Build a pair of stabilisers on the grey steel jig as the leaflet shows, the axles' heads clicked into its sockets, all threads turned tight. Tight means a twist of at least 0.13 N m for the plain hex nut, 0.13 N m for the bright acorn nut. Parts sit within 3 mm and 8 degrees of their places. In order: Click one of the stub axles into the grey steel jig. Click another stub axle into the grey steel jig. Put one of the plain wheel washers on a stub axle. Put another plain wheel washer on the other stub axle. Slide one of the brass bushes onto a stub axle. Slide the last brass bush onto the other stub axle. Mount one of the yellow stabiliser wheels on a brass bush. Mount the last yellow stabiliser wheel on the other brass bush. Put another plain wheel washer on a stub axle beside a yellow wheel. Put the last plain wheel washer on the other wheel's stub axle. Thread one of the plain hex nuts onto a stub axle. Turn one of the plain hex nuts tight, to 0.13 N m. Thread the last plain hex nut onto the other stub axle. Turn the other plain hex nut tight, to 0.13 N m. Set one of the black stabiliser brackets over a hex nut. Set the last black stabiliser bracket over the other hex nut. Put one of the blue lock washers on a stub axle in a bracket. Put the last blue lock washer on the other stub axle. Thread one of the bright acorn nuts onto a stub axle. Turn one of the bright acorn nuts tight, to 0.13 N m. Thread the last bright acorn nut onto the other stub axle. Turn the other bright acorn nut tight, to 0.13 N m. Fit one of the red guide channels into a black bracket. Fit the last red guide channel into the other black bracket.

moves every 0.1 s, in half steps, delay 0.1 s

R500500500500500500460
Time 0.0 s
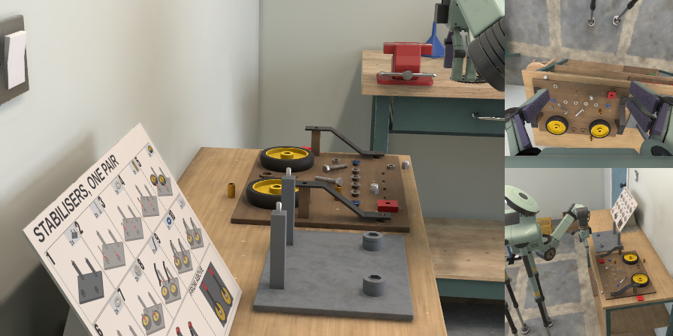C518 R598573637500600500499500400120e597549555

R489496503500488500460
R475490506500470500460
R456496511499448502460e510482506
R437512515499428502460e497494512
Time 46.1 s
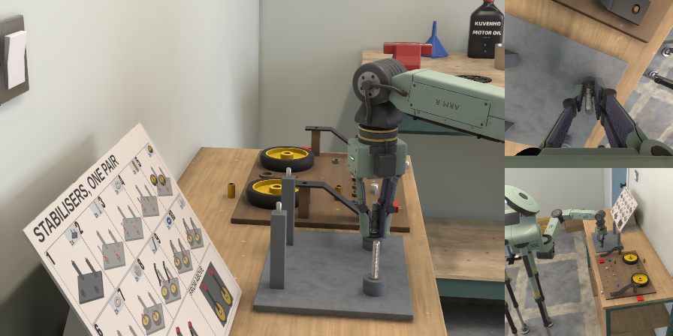C518 R550624563500600500597500523017e625574514

hold
hold
hold
hold
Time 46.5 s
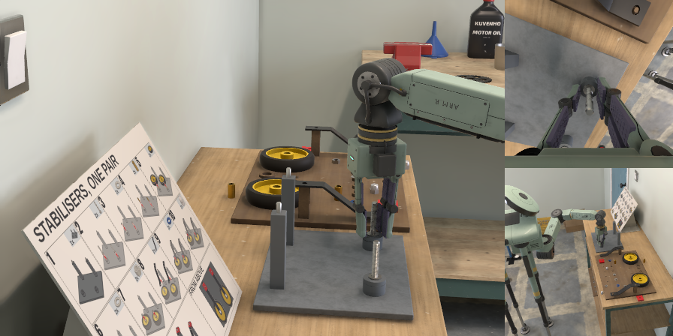C518 R550624564500600500597500523028e625574514

R500484500
R500456500
R502432501
R501418498
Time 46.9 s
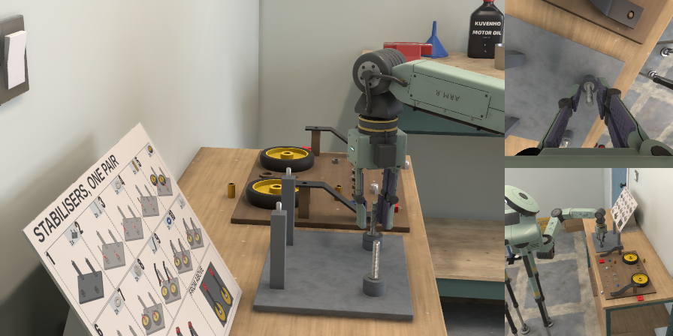C518 R550618564500600500597500523028e625572515

R497426524
R493450566
R487478602
R483498623
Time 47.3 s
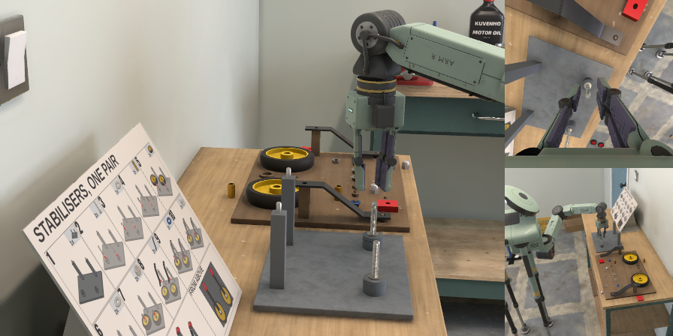C518 R549604573500600500597500523028e622565520

R484512631
R485522632
R485530629
R484538626
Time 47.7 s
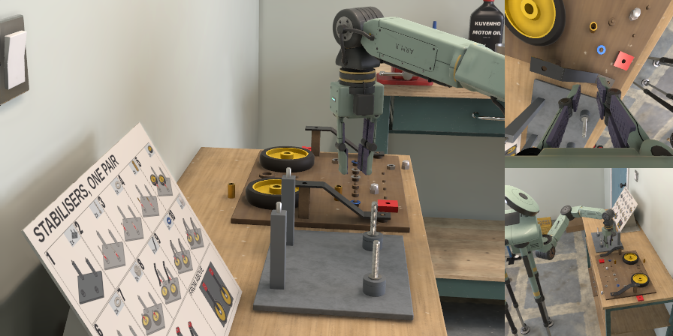C518 R545607600501600499597499523028e606562533

R487548614
R490558590
R493548554
R495530523
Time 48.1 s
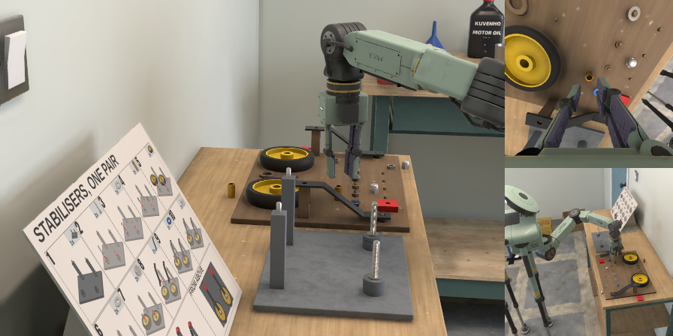C518 R542618622501600499597499523028e593564547

R498514503
hold
hold
hold
hold
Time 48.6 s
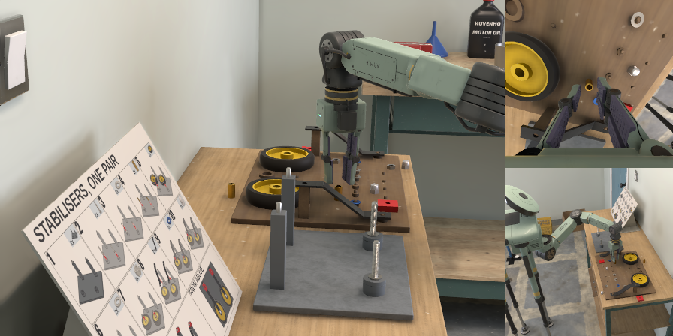C518 R541620623500600500597500523028e591566548

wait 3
R500506500
R500514500499502502500
R500522500
R500524500500500500500
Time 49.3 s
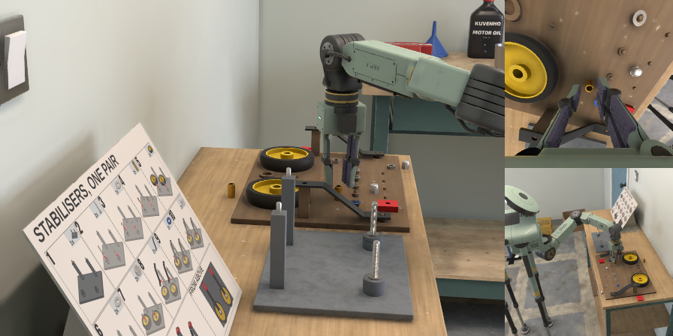C518 R541622623500600500598500522028e591566548

R500520500
R500512500500500500480
hold
hold
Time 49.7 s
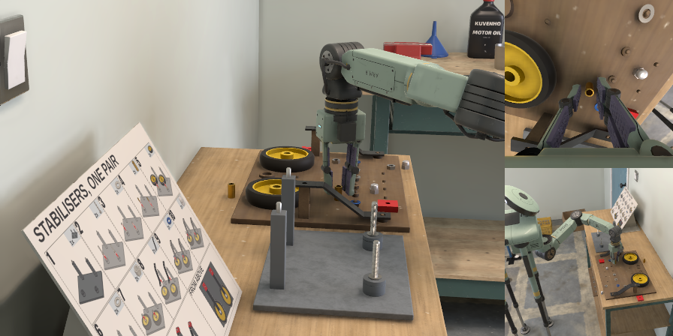C518 R541626623500600500597500522024e591568548

hold
hold
hold
R500500500500500500494
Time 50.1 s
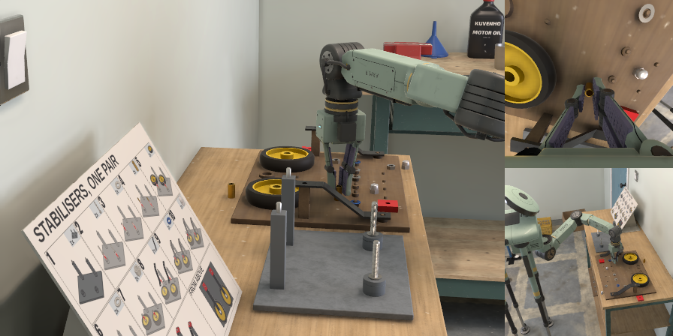C518 R541626623500600500597500522013e591568548

hold
R500498500
R500492500
R499480497
R501460479
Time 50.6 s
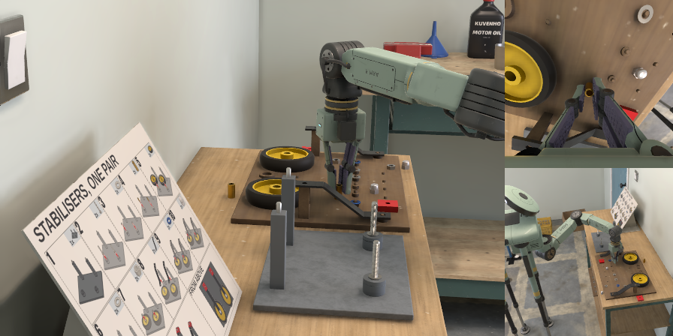C518 R541625623500600500597500522012e591568548

R501442456
R501440426
R501444402
R502452386
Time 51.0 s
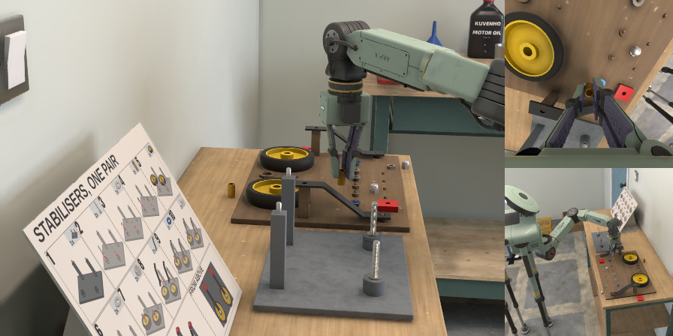C518 R542613612499600500597501522012e596563543

R501460383
R500466385
R501468383
R501470379
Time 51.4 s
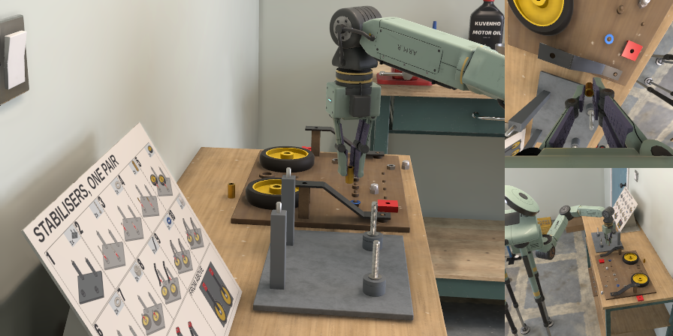C518 R543605587500600500597500522012e608562530

R500472378
R500476381
R501480379
R500482381
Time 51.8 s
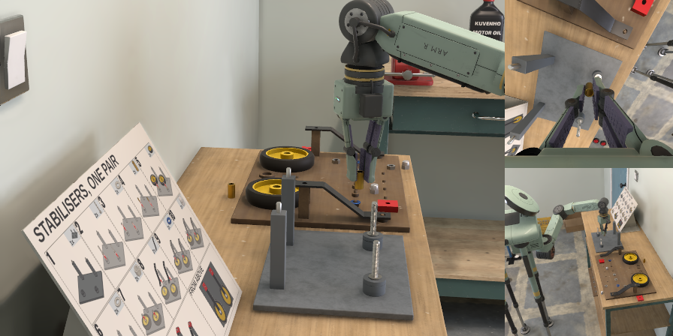C518 R544599561500600500598500522012e620563522

R500484381
R500488381
R500494381
R501506398
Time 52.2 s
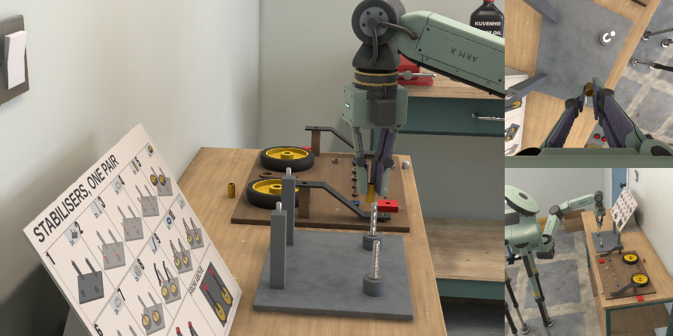C518 R545596535500600500597500522012e627564517

R501518421
R499518455
R499512486
hold
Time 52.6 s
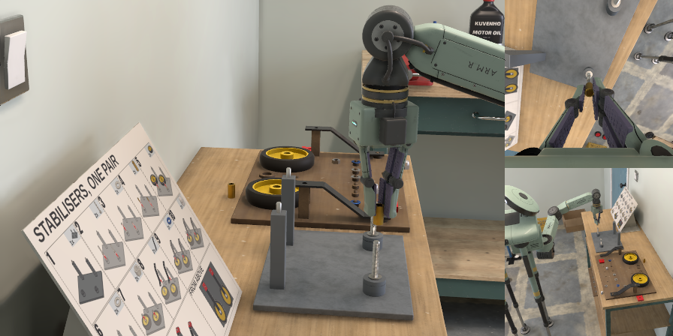C518 R545599521500600500597500522012e630567515

R499502502
hold
hold
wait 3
R500514500500498500500
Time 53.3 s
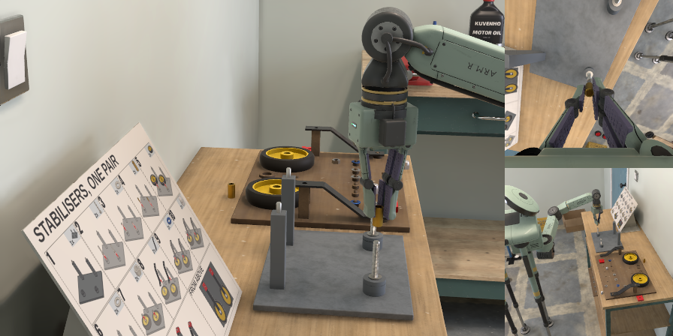C518 R545599521500600500597500522012e630567514

R500526500
R500530500503500499500
R499524502
R500518500
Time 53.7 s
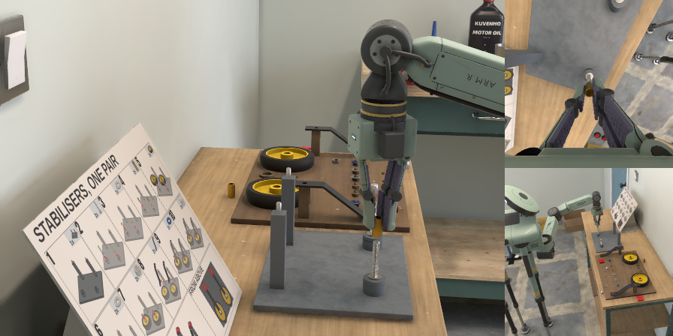C518 R545604521500600501597500523012e631569513

R500514500
hold
hold
hold
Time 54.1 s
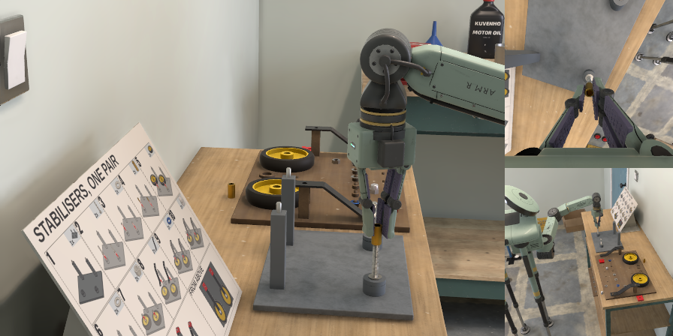C518 R545606521500600501597500523012e631571513

R500512500
R500524500
R500536500
R500538500
R500542500
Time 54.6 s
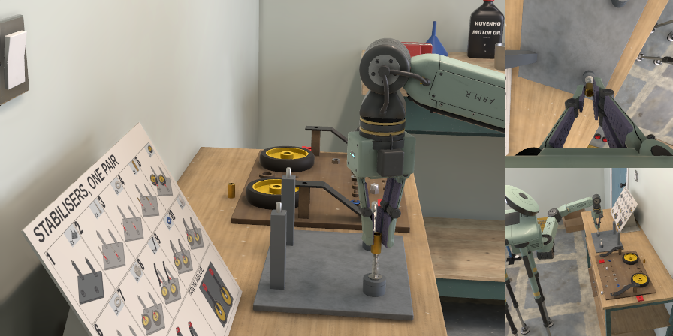C518 R545611521500600501597500523012e632573512

R500540500
R500528500
R500516500
hold
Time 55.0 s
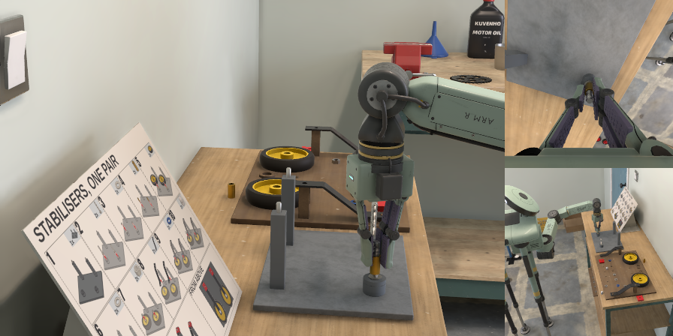C518 R545619521500600501597500523012e633577510

hold
hold
R500500500500500500512
hold
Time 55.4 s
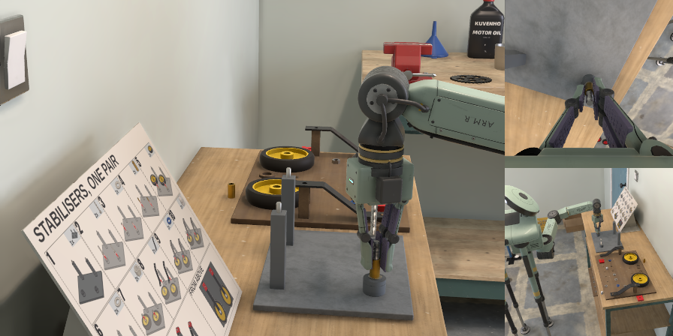C518 R545619521500600501597500523012e633577510

hold
hold
hold
hold
R500488500
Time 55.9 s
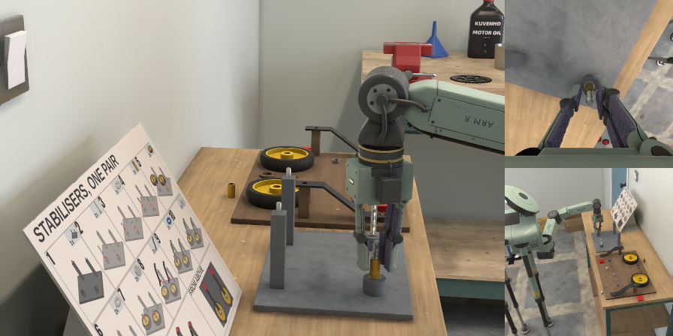C518 R545619521500600501597500523025e633577510

R500468500
R500450500
R500440500
R493444524
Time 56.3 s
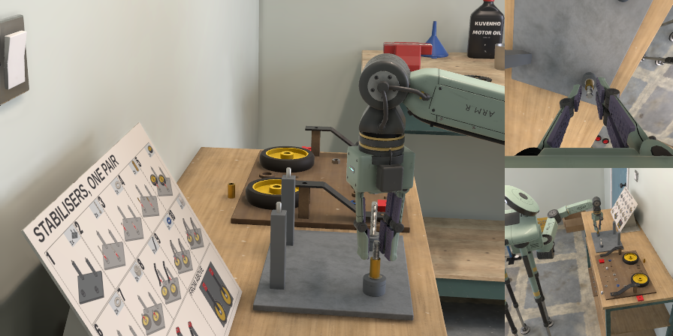C518 R545613521500600501597500523025e632574511

R481456566
R468474602
R461490617
R460498623
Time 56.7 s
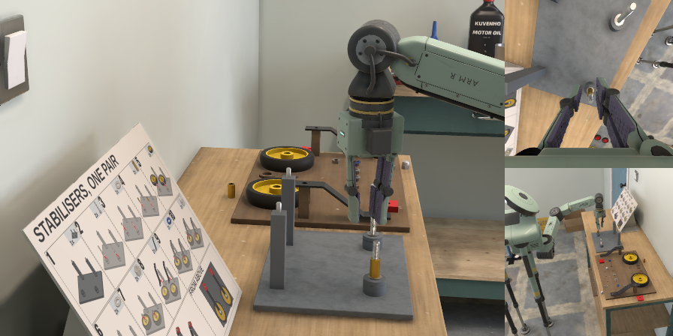C518 R541604533500600501597500523025e626569516

R460502628
R461506626
R461508626
R462510624
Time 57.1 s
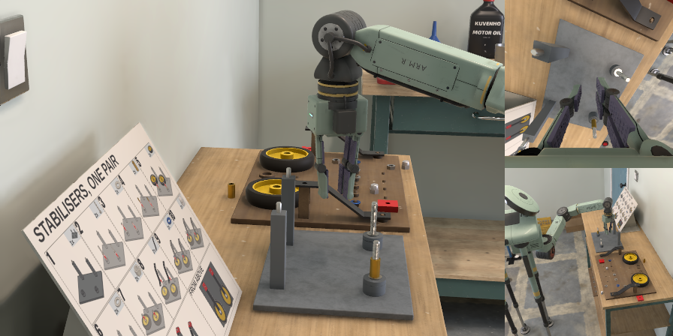C518 R532604560500600500597499523025e611567525

R460512628499500502500
R459512625
R461514626
R461518626
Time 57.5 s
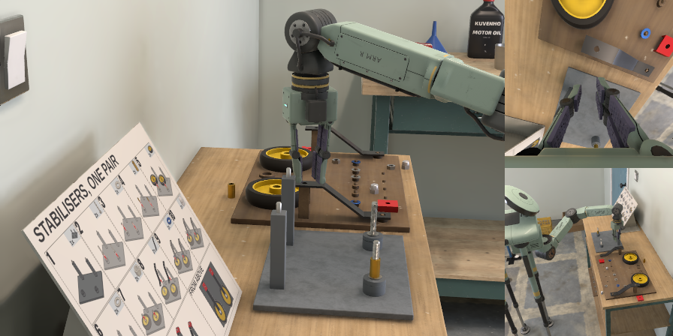C518 R522607586500600500597500523025e597566540

R461520626
R461522621
R460526623
R464534609
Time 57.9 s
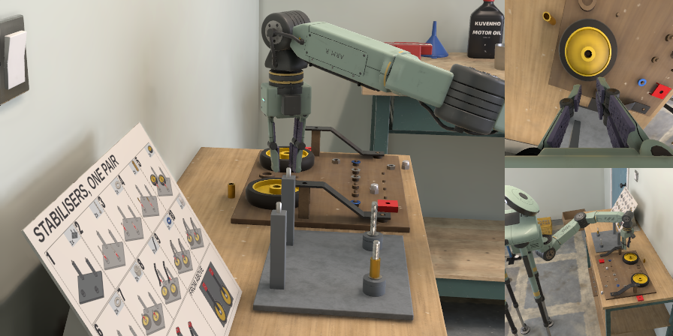C518 R513610613501600500597499523025e584568560

R470540594
R480538560
R490524524
R496510502
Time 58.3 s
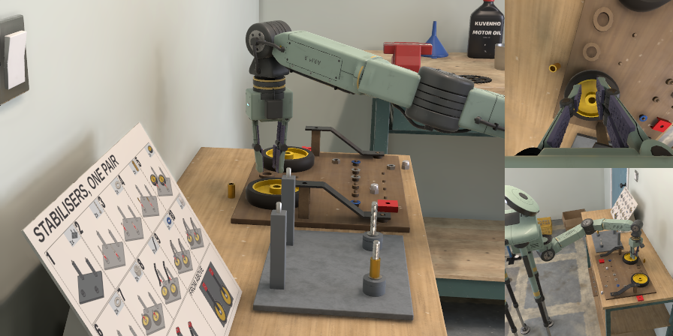C518 R507618633501600499597500523025e577573579

hold
hold
hold
hold
hold
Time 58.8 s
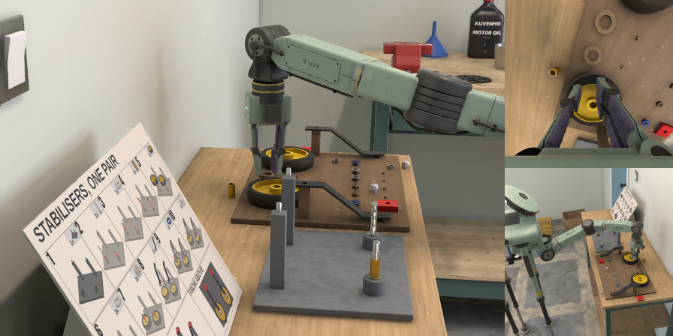C518 R506619633500600500597500523025e577573579

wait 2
B504500500
B517499500
B532497500
B541496500
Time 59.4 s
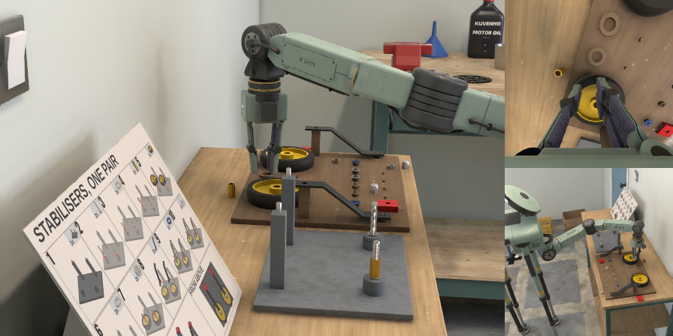C518 R502618633499600500597501523025e574573579

B540497500
B529498500
hold
hold
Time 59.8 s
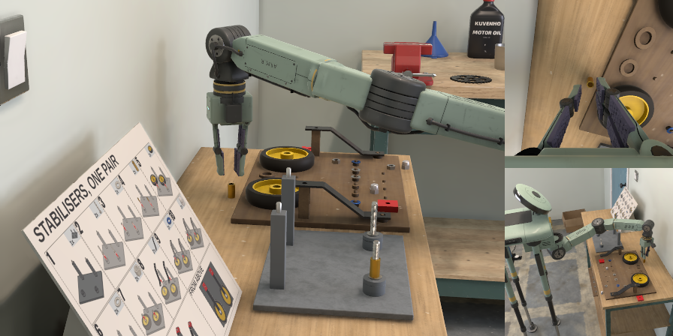C518 R487620634500600500597500523025e559573580

hold
R500500500
hold
hold
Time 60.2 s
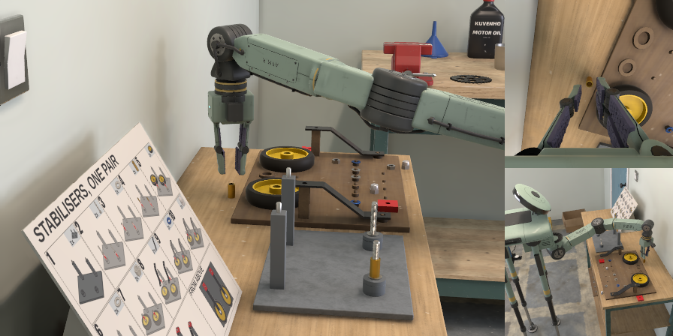C518 R488619634500600500597500523025e559573580

hold
hold
R500508500
R501516498
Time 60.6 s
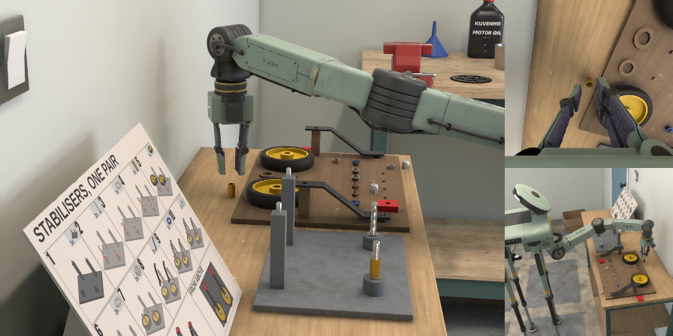C518 R488619635500600500597500523025e559573580

R501536498
R500550500
R500542500
R500522500500500500483
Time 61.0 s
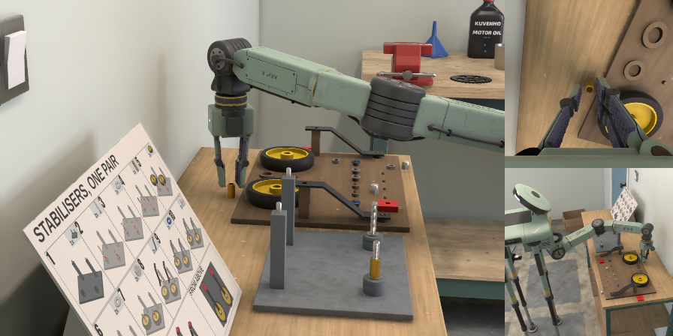C518 R488628634500600500597500523025e558577578

hold
hold
hold
hold
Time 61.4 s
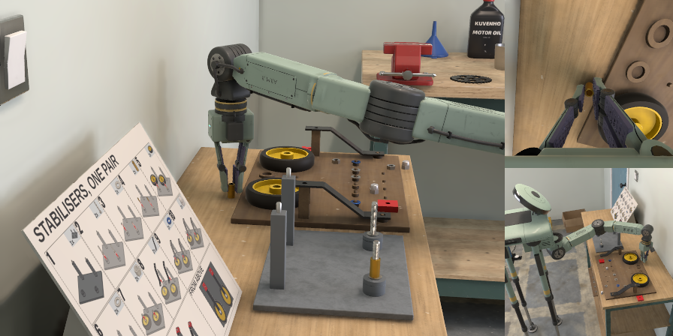C518 R488629634500600500597500523013e558578578

hold
R500500500500500500494
hold
hold
R500496500
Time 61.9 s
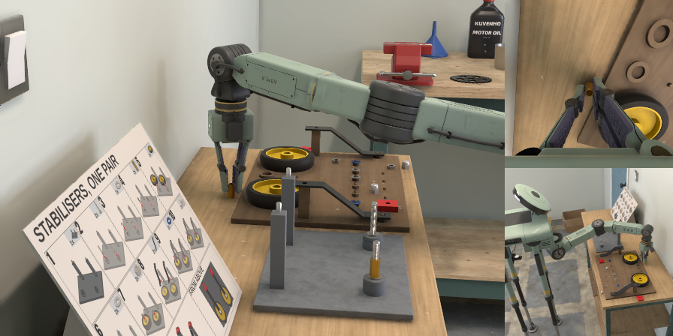C518 R488629634500600500597500523012e558578578

R500490500
R502478501
R504464498
R518442478
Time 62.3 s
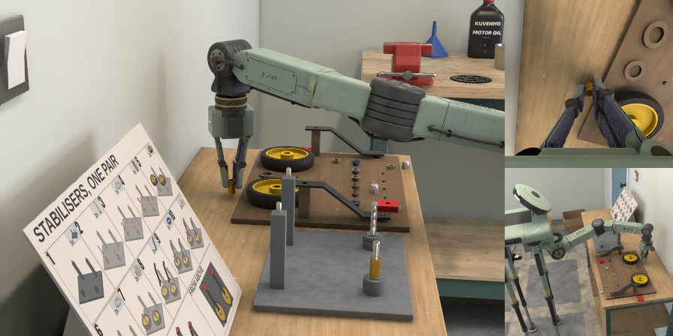C518 R488626634500600500597500523012e558577578

R538426453
R557426429
R570440416
R574452409
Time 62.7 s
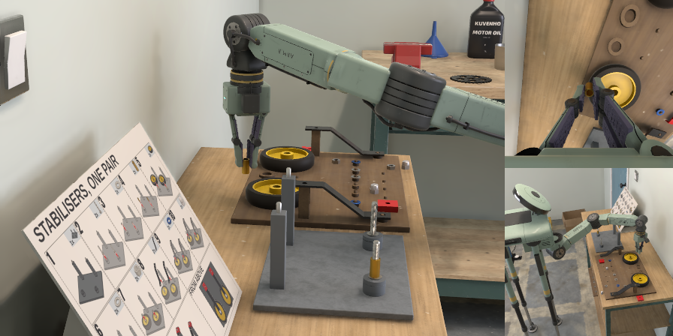C518 R497612624499600500597501523012e563569568

R577458404
R579464405
R580466404
R579470405
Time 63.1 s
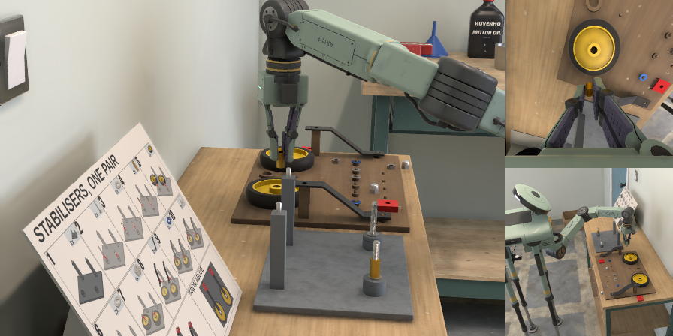C518 R514603604498600500597502523012e577563546

R579474405
R580478404
R581482402
R580486404
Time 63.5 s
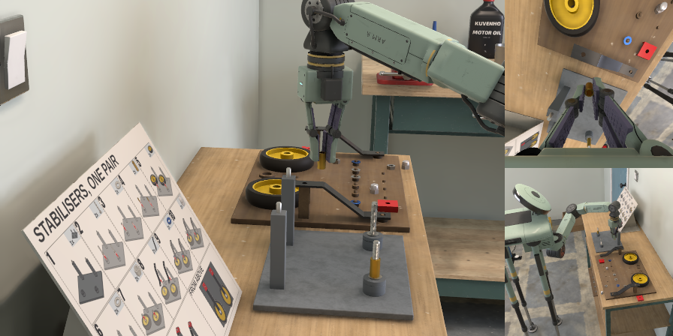C518 R532597585499600500597501523012e595562529

R580492404
R570504416
R554514435e573512465
R530516462e553494483
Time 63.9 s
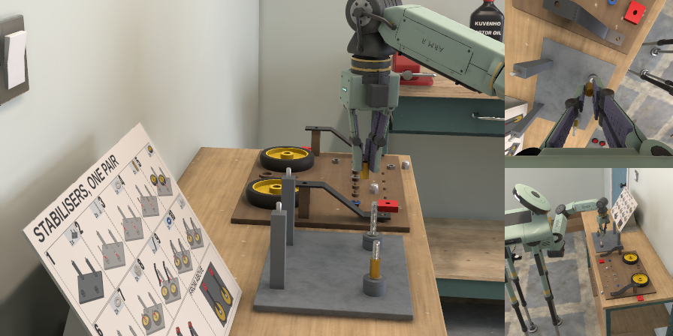C518 R548597567499600500597501523012e614565516

R511512486e527484498
Re508488502
hold
hold
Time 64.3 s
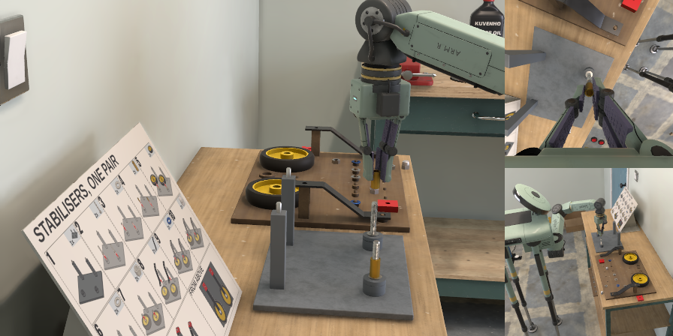C518 R550599564500600500597500523012e621563514

R500502500
hold
hold
hold
R500512500
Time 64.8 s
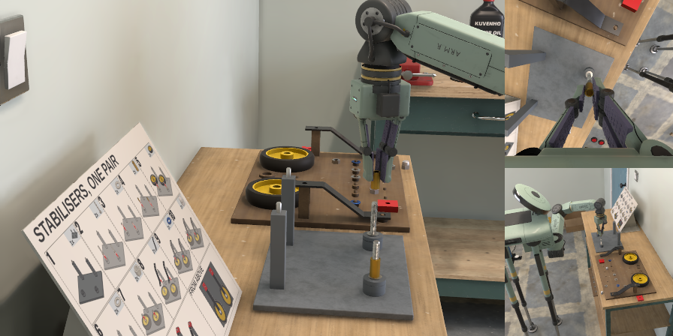C518 R550599564500600500597500523012e621564514

R500526500
R500530500
R500524500
R501518498
